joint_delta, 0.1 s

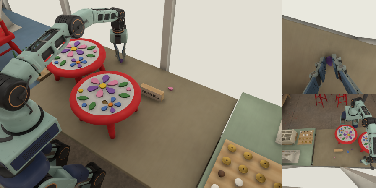R joints -9 78 -10 35 10 67 -28, 721 75 37, 0 -1 -100, 52 -86 1, 19. Torso joints 323. Base. Camera -166 -657 917, 57 38 -73, 54 -84 -1

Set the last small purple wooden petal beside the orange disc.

R498421503600494479472481 B500500500
